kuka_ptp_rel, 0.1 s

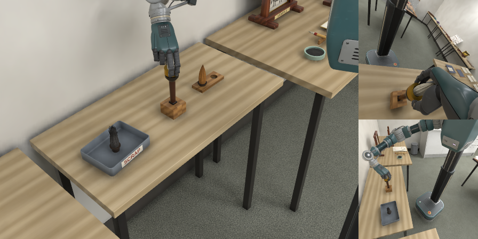R joints 57 40 -69 57 -75 88 69, 529 -228 174, -1 0 -100, -52 86 1, 39, tips 10 20 124, 24 73 125, 6 74 126, -10 43 56, -22 42 51. Torso joints 841. Base. Camera 129 788 892, 27 -71 -65, -94 -33 -3

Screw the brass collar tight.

PTP_REL {A1 0.00, A2 0.12, A3 0.02, A4 0.20, A5 0.02, A6 0.01, A7 0.10}
GRIP(38.4)
SET_thumb({thumb_x -2.6, thumb_y -4.7, thumb_z 0.5})
SET_index({index_x 0.5, index_y 2.8, index_z 0.6})
SET_middle({middle_x -0.1, middle_y 2.7, middle_z 0.6})
